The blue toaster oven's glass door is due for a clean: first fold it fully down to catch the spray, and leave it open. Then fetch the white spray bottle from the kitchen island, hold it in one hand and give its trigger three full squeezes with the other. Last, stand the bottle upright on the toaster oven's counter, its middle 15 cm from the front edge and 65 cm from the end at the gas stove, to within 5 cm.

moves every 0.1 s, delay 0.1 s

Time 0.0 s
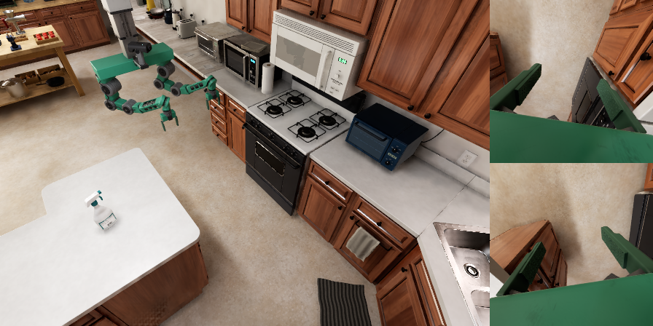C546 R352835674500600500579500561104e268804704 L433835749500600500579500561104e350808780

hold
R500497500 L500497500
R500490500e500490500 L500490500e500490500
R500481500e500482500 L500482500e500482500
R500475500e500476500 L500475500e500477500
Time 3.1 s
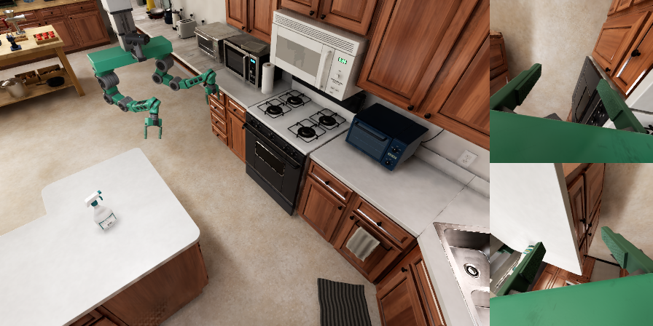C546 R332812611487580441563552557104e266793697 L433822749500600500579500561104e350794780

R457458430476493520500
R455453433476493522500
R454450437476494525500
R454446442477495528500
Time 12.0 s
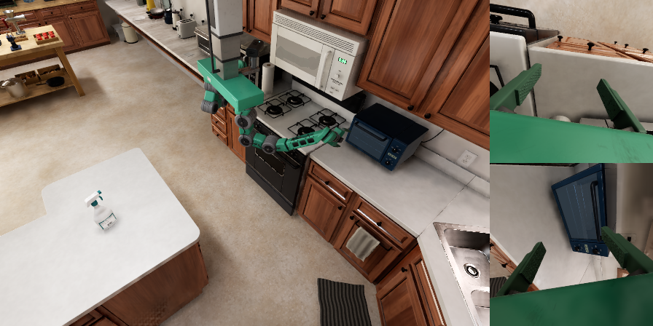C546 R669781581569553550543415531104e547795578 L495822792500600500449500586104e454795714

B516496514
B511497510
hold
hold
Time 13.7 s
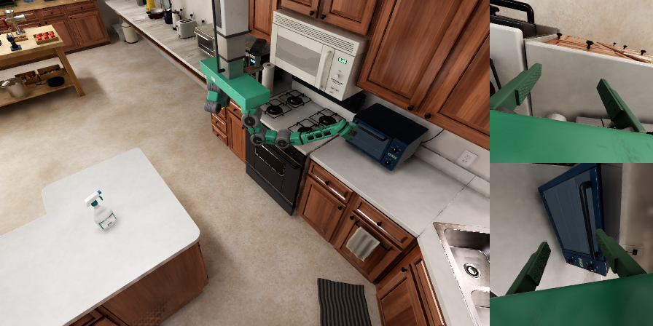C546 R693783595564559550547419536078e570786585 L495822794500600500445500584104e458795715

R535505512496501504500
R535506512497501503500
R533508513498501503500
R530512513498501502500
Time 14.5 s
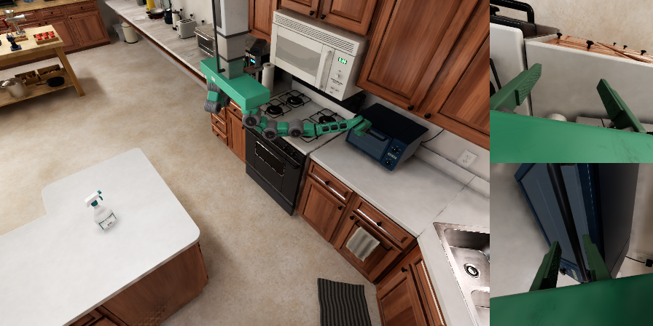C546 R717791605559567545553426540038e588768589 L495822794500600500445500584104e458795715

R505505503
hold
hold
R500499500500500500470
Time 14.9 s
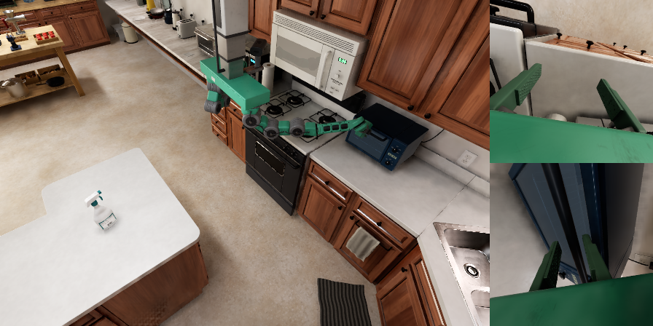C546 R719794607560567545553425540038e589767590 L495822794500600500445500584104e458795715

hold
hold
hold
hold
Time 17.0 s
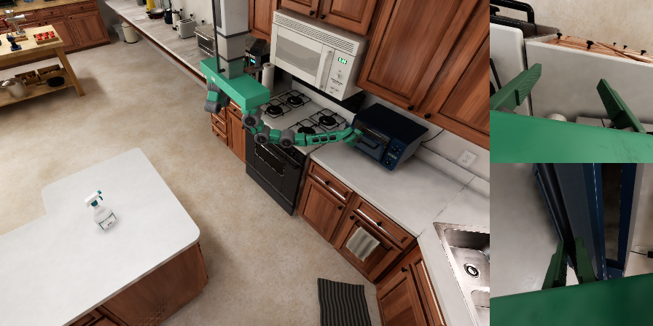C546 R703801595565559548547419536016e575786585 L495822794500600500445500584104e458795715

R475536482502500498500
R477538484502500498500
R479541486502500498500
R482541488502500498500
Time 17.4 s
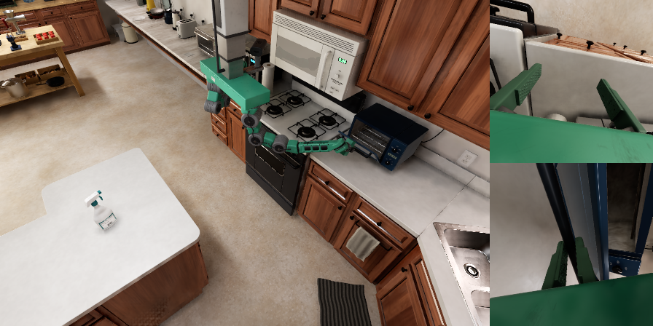C546 R694813587567554550543416533016e564798584 L495822794500600500445500584104e458795715

R485543490502500498500
R487543492502500498500
R491541495503500498500
R493538497
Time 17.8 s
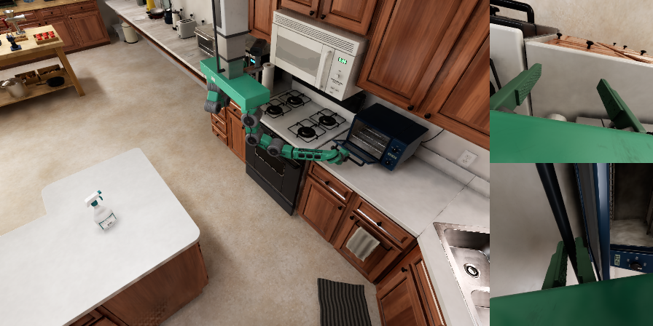C546 R688829583570550552539413530016e556806584 L495822794500600500445500584104e458795715

R495532498502500499500
R497523500
R498513501
hold
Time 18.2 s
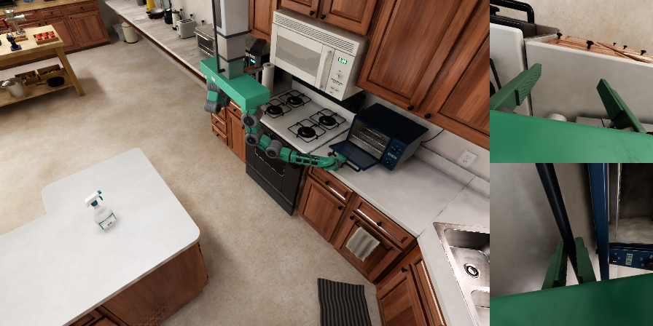C546 R687840582572546553537411528016e554810584 L495822794500600500445500584104e458795715

hold
R499501501500499501510
R499501501500499501508
R499500501
hold
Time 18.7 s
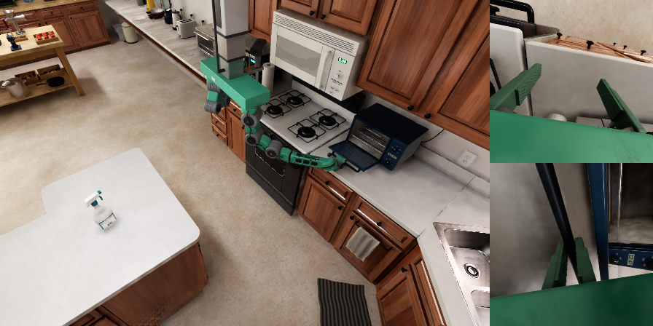C546 R687841582571546553537411528015e554810583 L495822794500600500445500584104e458795715

hold
hold
R500498500
R496495497
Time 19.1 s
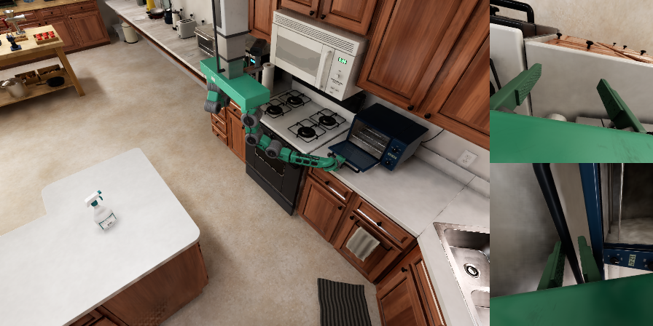C546 R687841582571547553537412528024e554810583 L495822794500600500445500584104e458795715

R492492493
R486487489
R483484486
R476477482
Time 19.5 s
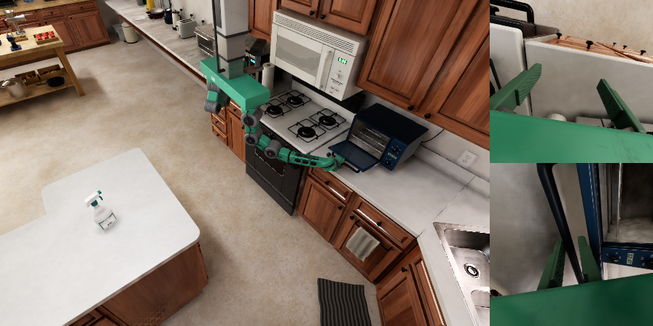C546 R684839580571547553537412528023e552810583 L495821794500600500445500584104e458795715

R471469480500500500540
R466461487496497499540
R463465500492494498540
R464467516487492496540e478505511
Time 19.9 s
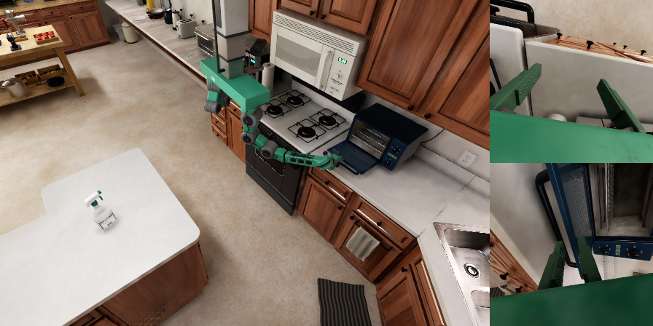C546 R673827573571548553537412531024e545811583 L495822794500600500445500584104e458795715

R465471525484490495540e478506514
R466473531483489495540
R467474531483488495540
R468474532482488495540
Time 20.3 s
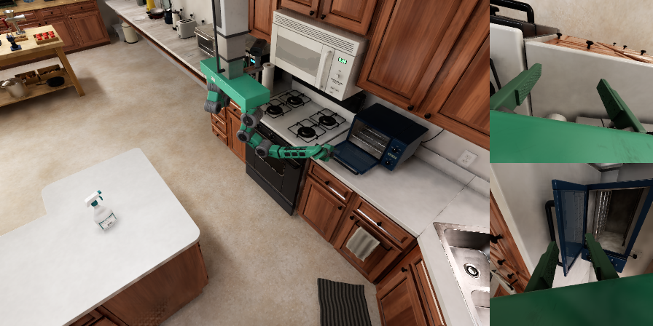C546 R659814581568553551526418551052e536812588 L495821794500600500445500584104e458795715

R468474531482488495540
R468474531483489495534
R468474531483489495500
R468474531483489495500
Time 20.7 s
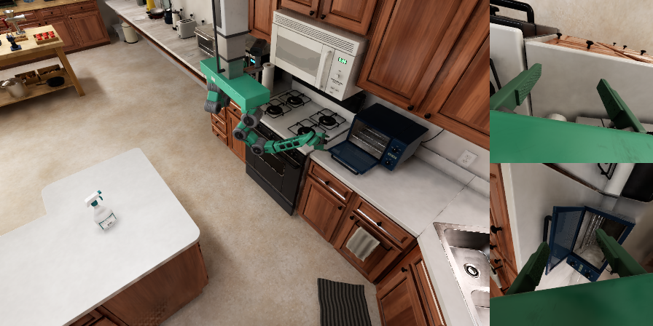C546 R646803593565560547511432572088e528812594 L495822794500600501445500584104e458795715

R468473531482488496500
R467474530482488496500
R468473530482489495500
R468473530483489495500
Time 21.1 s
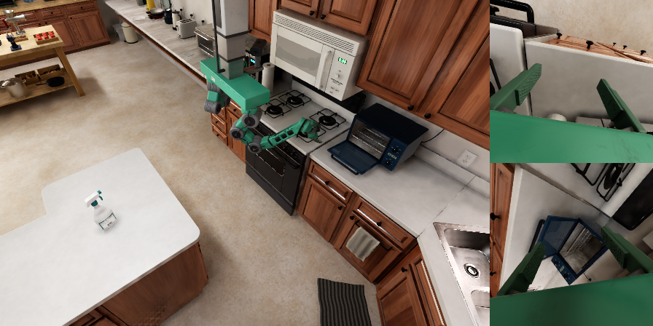C546 R633792605563566541495451587104e523811597 L495822794500600500445500584104e458795715

R468473530483489495500
R469473530483488495500e498495503
R469473530482488495500
R471474528483489496500
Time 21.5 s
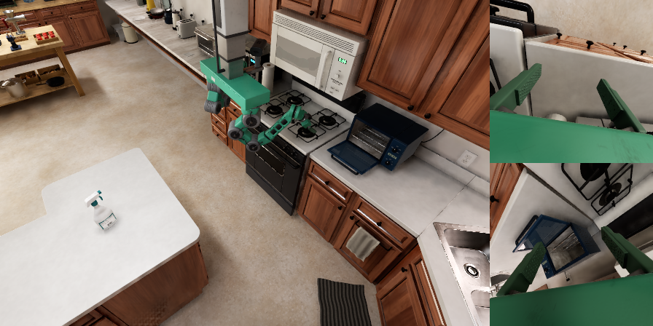C546 R620781617563570534478474594104e519809599 L495822794500600500445500584104e458795715

R473475525485491496500
R478480520489493497500
R485486515492494497500
R492493508495497499500
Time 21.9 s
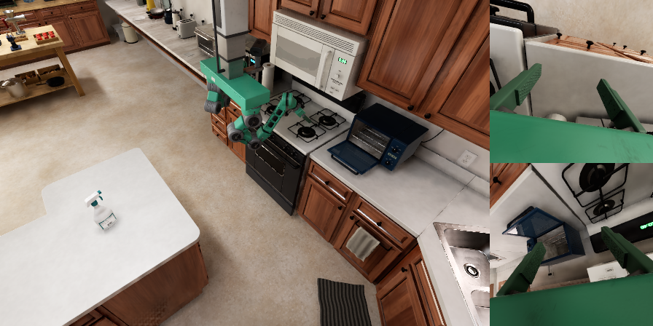C546 R610771627564572527465496594104e519805600 L495822794500600500445500584104e458795715

hold
hold
hold
hold
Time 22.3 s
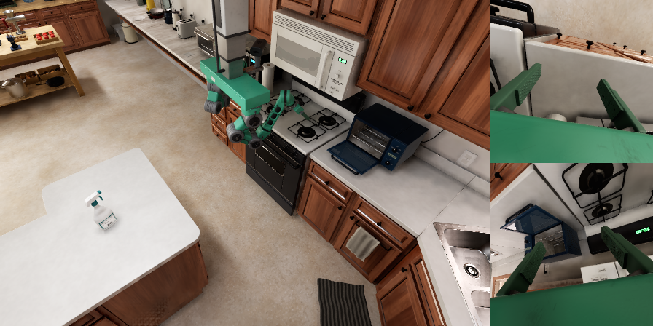C546 R607769628564573525463500593104e520804600 L495822794500600500445500584104e458795715

B499500499
B496499497
B492497493
B487495489
B482494486
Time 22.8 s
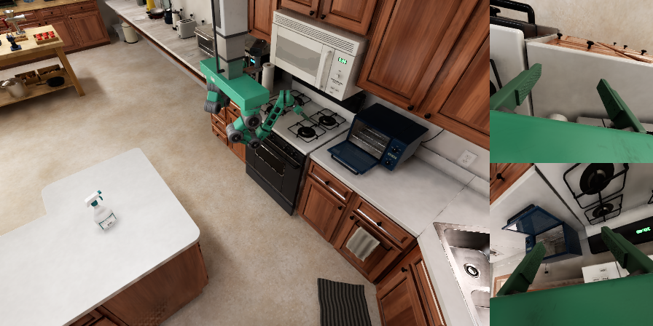C546 R606769626564573525464500593104e518804598 L495821793500600500446500584104e458795714

B477493482
B474492479
B470490475
B465488472
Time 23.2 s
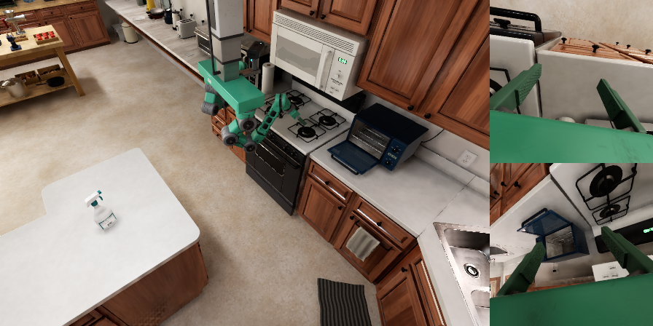C546 R599769613565573521469500595104e509804589 L497821785500600500451500587104e455795707

B461487468
B457487465
B453486462
B450485460
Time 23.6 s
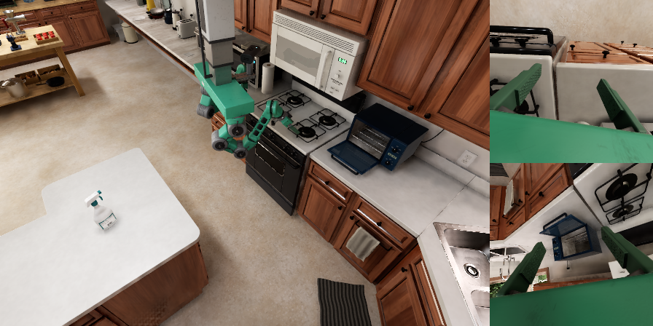C546 R584769589567573515477500597104e493804574 L498822770500600500459500591104e450795697

B447484457
B444483455
B441482453
B439481450
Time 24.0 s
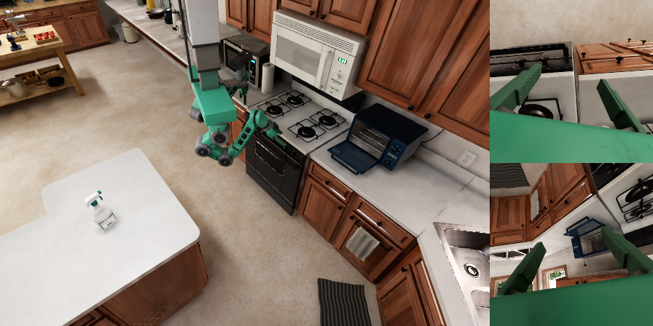C546 R561769559568573507490500599104e468804556 L498822749500600500471500596104e441795683

B436481448
B433481446
B432480445
B430479443
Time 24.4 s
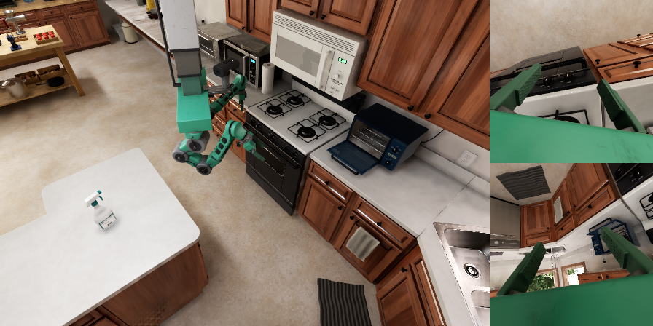C546 R527769527568573497505500600104e435804538 L494822725500600500485500599104e428795668

B428479442
B428479442
B427479441
B426479441
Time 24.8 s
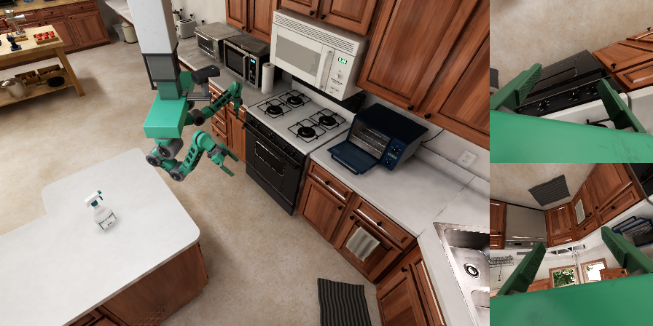C546 R485769498567573485522500598104e396804524 L486822698500600500502500600104e411795653

R500500500500500500500 B426479440
B427479441
B427479441
B428479442
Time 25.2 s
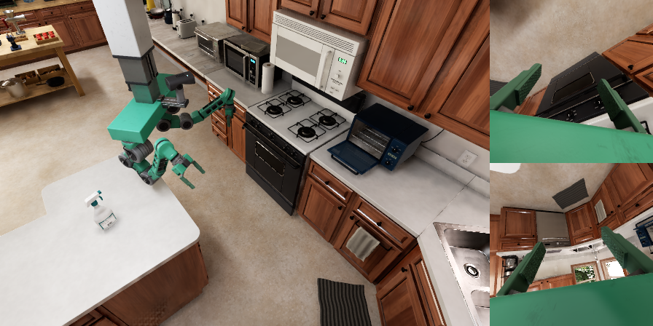C546 R436769476563573474539500592104e353804517 L472822673500600500520500598104e390795642

B428479442
B429479443
B431480444
B433480446
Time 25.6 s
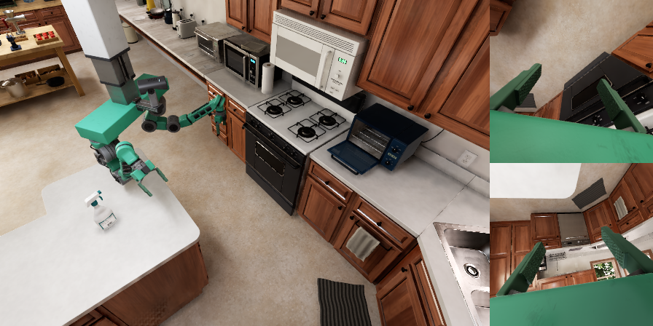C546 R385769463558573463554500584104e311804518 L455822651500600500537500593104e369795635

B435481448
B437481449
B439482450
B442482453
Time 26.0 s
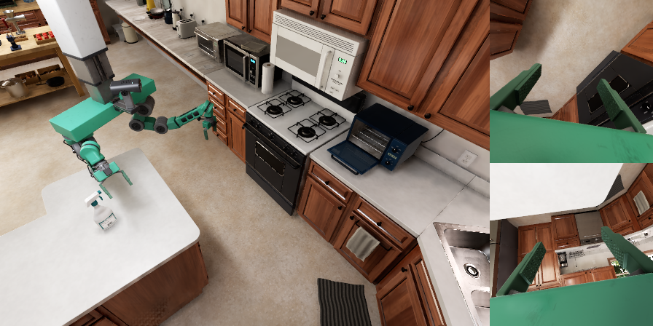C546 R338769459551573455566500575104e273804525 L436822633500600500551500586104e349795631

B446483457
B449484459
B452485461
B456487464
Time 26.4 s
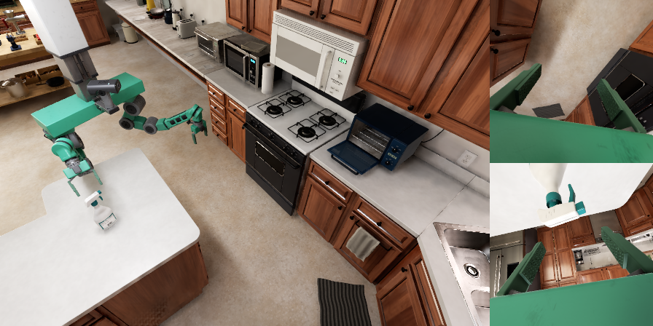C546 R298769461545573448576500565104e242804535 L418822621500600500562500579104e331795630

B460488467
B464488470
B467489473
B472491477
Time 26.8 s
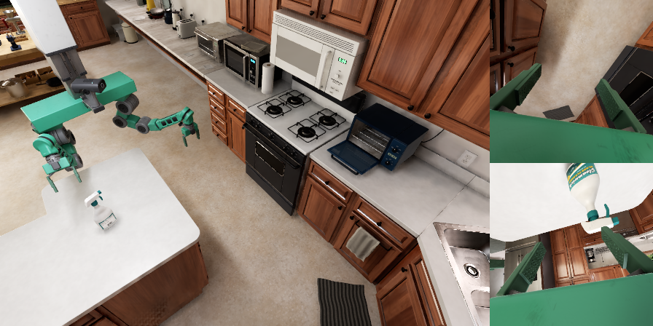C546 R268769467539573444582500557104e221804546 L404822614500600500569500572104e318795631

B476492481
B481494484
B485495488
B489496491
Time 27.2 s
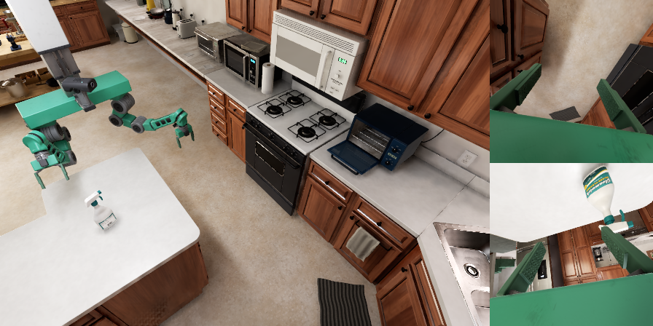C546 R251769471536573442585500552104e208804553 L395822610500600500574500568104e311795633

B494498495
hold
hold
hold
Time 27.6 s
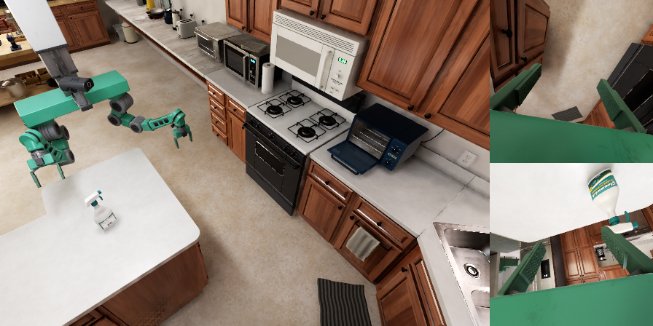C546 R245769473535573441586500551104e204804556 L392822609500600500575500566104e308795633

hold
R502504497499496499500 L495498495501503497500
R504509494499492497500 L490496490501507493500
R505516489499487496500 L482495483502511490500
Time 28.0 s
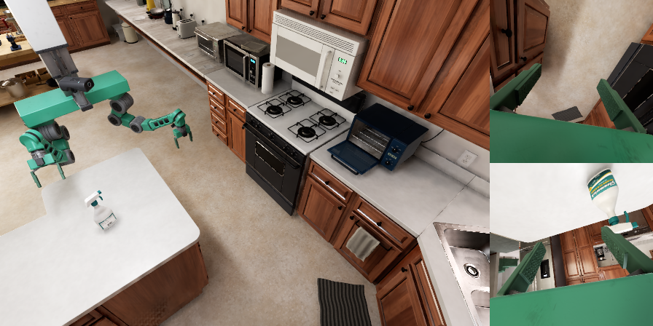C546 R246770472536572441585500552104e204804555 L392821608502600500575499566104e308795633

R507518487498484495500 L479494480502513488500
R508520486497483494500 L478492477502514486500
R508520487497482493500 L477492477502514486500
R507521487498482494500 L477492477502514486500
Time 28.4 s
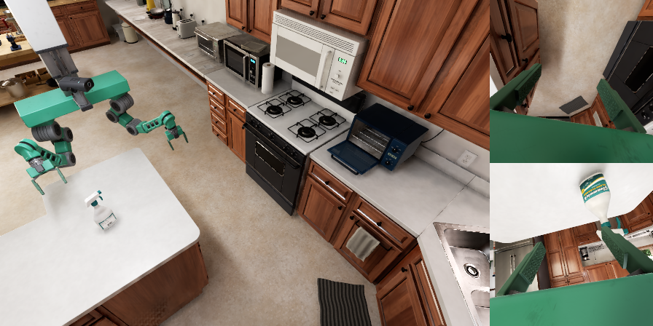C546 R249777468552568448573496568104e203809555 L385819601519598501584484552104e298803635

R508521486498482494500 L477491476502515486500
R508520487497482494500 L477491476503515486500
R507520488497482494500 L477490476503514486500
R506520488497482494500e499502494 L476491476502514486500e487514515
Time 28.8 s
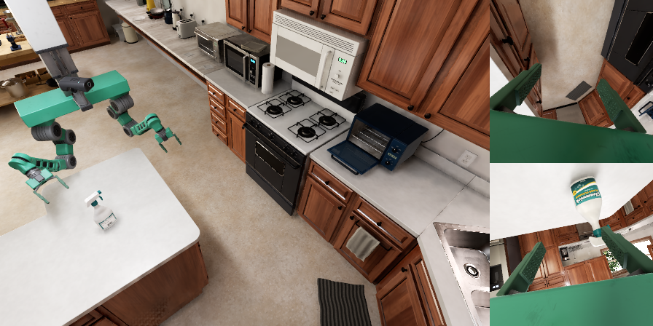C546 R252785462569562462553493584104e203813553 L376815591538593499587465533104e289809639

R506520487498482493500e499498496 L477490475502515486500e490514516
R506521488498482494500 L476491475502515486500
R506519488498482494500 L476490475502514486500
R506519488497482494500 L476491475502514486500
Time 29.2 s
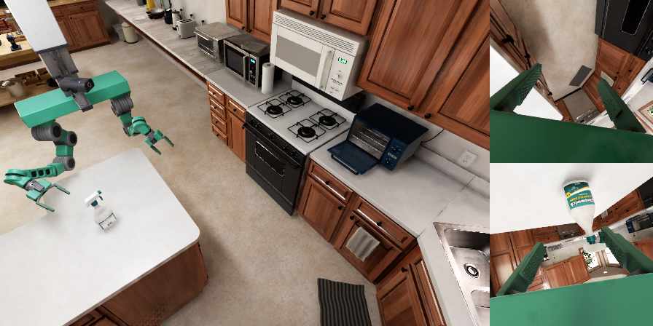C546 R254793458582554479529492595104e202812549 L366811581555583493583447514104e284815646

R505520488497483494500 L476490474502515486500
R505521489497483494500 L476490475503515486500
R505520489498482494500 L475489474503515486500
R505520488498482494500 L475489474502514486500
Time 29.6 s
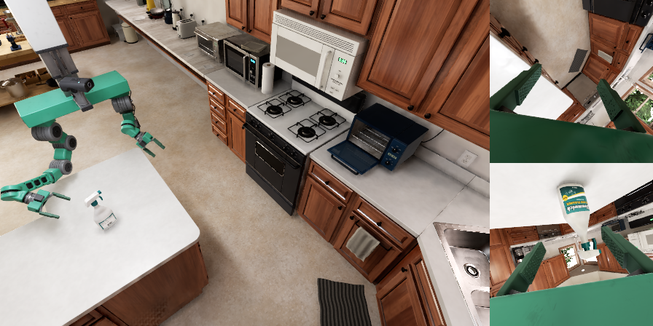C546 R257801453589546498505495600104e202811540 L356807571568572483572431497104e284816654

R507521488498482494500 L474490473502514486500
R512523489498482495500 L474490474502515486500
R517524490498482496500 L474490474502515486500e511499508
R523524491499483498500 L476490475502514487500e510498506
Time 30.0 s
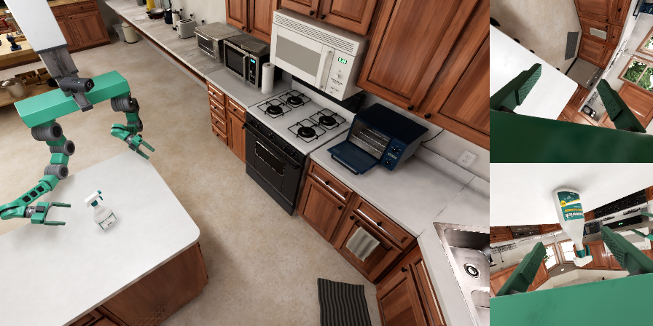C546 R260810448590539520479498598104e203809527 L346803561576558471555419481104e288817658

R525523493499485499500 L477490477502512488500
R524519494500488500500 L482493482502510490500
R518514496500492500500 L487495487501507493500
R510507498500496500500 L493498493501504497500
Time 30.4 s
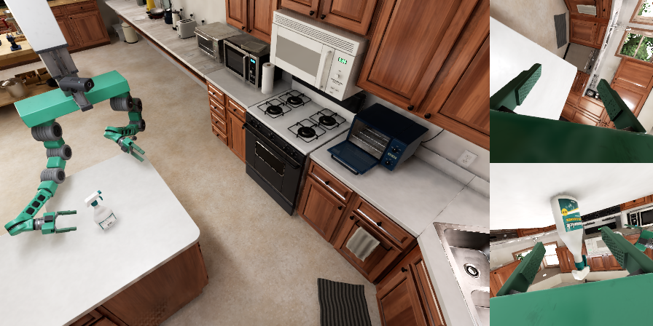C546 R269818445584537539458500591104e207804514 L337799552579546459536412471104e292817660

L497499498500502499500
hold
hold
hold
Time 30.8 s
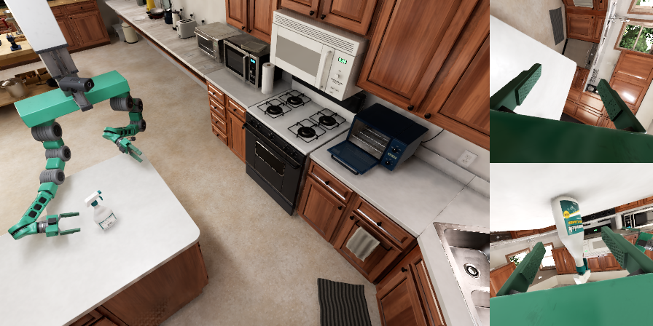C546 R272820445583537542454500589104e208803512 L335799550579544456532411469104e292817660

hold
R509503501500496500500
R520507503500490501486
R534510505500485501500
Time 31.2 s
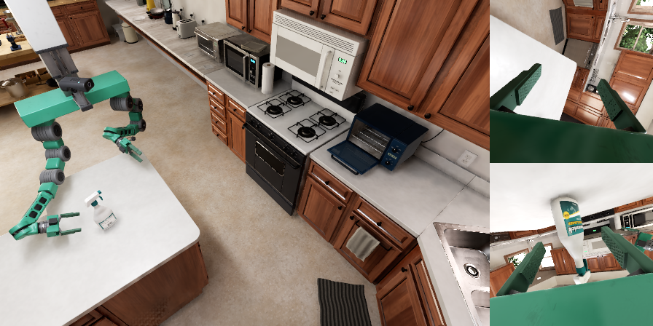C546 R273821445581537545451500587104e209802511 L335799550579544456532411469104e292817660

R542511509500482500500
R545513518500483500500
R544513526499486500500
R536511528499491500500
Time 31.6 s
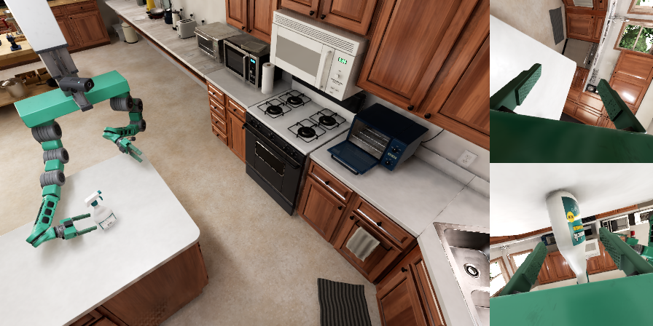C546 R290825450568537563433500574092e218794501 L335798550579544456532411469104e292817660

R527508525500496500500 L500500500
R517504518
R511503512500500500500
R506502506
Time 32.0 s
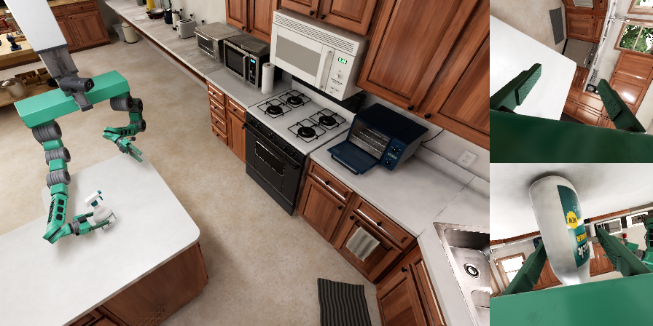C546 R300828460565538566428500570090e224797505 L335799550579544456532411469104e292817660

hold
hold
R500500500500500500460
R500500500500500500460
R500500500500500500460
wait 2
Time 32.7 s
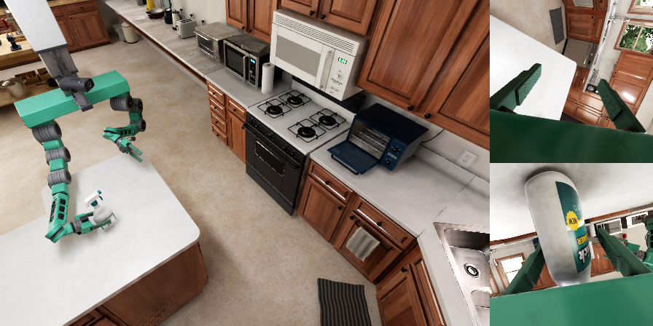C546 R301829461564538567428500570090e225798506 L335799550579544456532411469104e292817660

R500500500500500500460
R500500500500500500464
hold
hold
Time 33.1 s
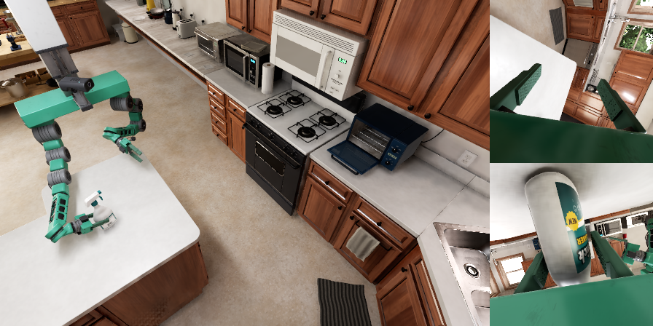C546 R301829461565538566428500570063e225798506 L335799550579544456532411469104e292817660

hold
hold
hold
hold
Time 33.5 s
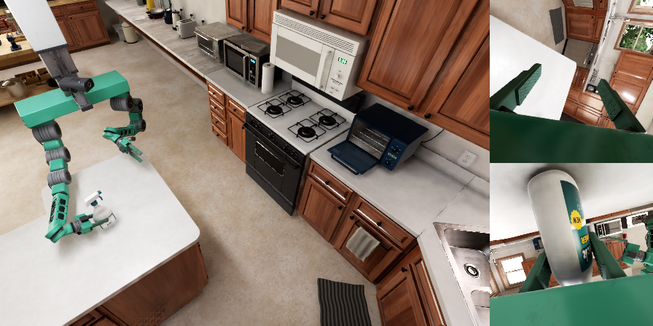C546 R301829460565538566428500570057e225798506 L335799550579544456532411469104e292817660

hold
R500491500 L495498495500503497500
R499481501500501500500 L489496489501507494500
R494470505500505500500 L483493483501511490500
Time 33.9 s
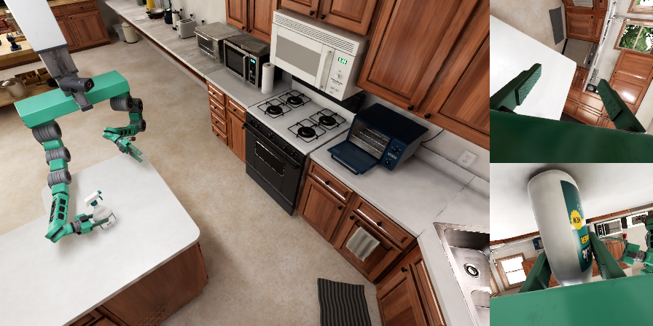C546 R301829461564538567428500570057e224798506 L335798549579543455531410469104e292817660

R486465508500509500500 L479491478501514488500
R478470515500513499500 L475492477501515486500
R475477518501515499500 L474492476501515486500
R474483519501516499500 L475491476501516486500
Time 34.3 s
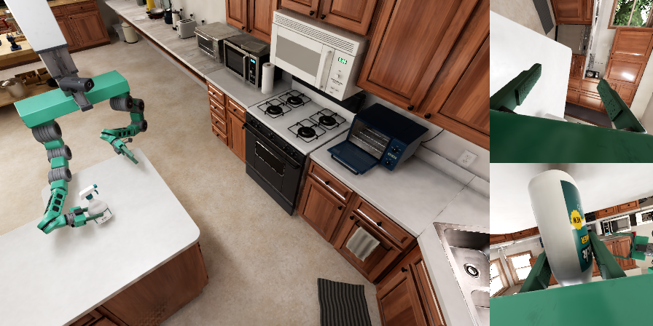C546 R296818464571539559436500577057e219802515 L327795542576532443511408463104e295818661

R474486519501516499500 L475491476501516487500
R474488518500516499500 L474491476501516486500
R473489519500516499500 L473492476501516486500
R473489518500516499500 L474492477501516486500
